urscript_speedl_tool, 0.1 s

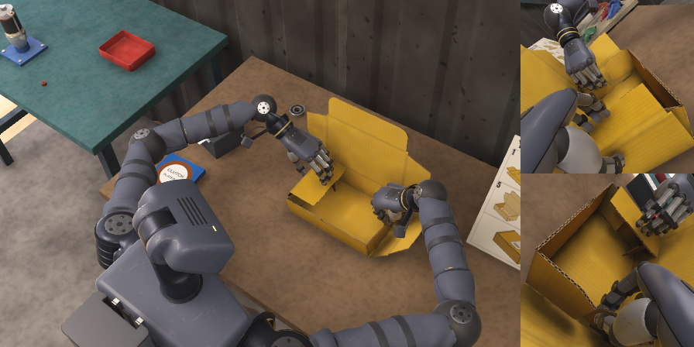R 199 1324 920, 9 99 13, -79 -1 62, 0, tips 17 40 123, 20 51 125, 8 50 125, -12 49 121, -27 48 109. L 16 1292 1050, 24 96 -15, -74 28 61, 54, tips 15 -22 125, 21 -91 125, 4 -91 124, -12 -83 122, -28 -64 109. Base. Camera 1370, -7 77 64, 100 9 0

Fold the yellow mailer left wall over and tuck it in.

speedl(in_tool([0.000, 0.000, 0.000, 0.00, 0.00, 0.00]), a=5) # right
rq_move(255) # right
set_thumb([0.000, 0.000, 0.000]) # right
set_index([0.000, 0.000, 0.000]) # right
set_middle([0.000, 0.000, 0.000]) # right
set_ring([0.000, 0.000, 0.000]) # right
set_little([0.000, 0.000, 0.000]) # right
speedl(in_tool([0.000, 0.000, 0.000, 0.00, 0.00, 0.00]), a=5) # left
rq_move(152) # left
set_thumb([0.000, 0.020, -0.009]) # left
set_index([0.000, 0.017, -0.003]) # left
set_middle([0.000, 0.000, 0.000]) # left
set_ring([0.002, -0.016, -0.005]) # left
set_little([0.000, -0.253, 0.000]) # left
set_base([0.000, 0.000, 0.00])
